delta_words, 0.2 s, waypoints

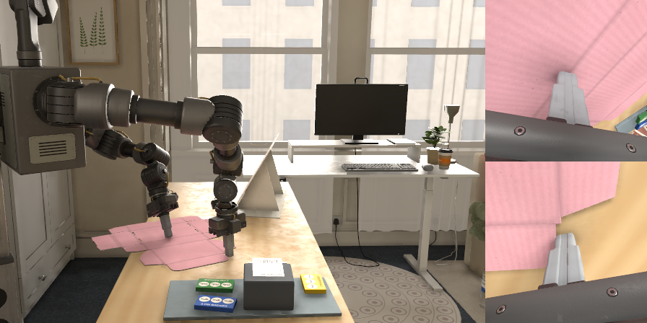R -39 590 1464, 5 100 5, 76 -7 65, 0. L -248 584 1612, 26 86 -43, 72 -47 -51, 0. Base. Camera 603, 0 20 98, 100 0 0

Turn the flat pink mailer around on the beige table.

R left 26 down 1 near 28 tipnear 2 tipleft 2 L down 1 away 1 tipaway 0 open 1 B500500500
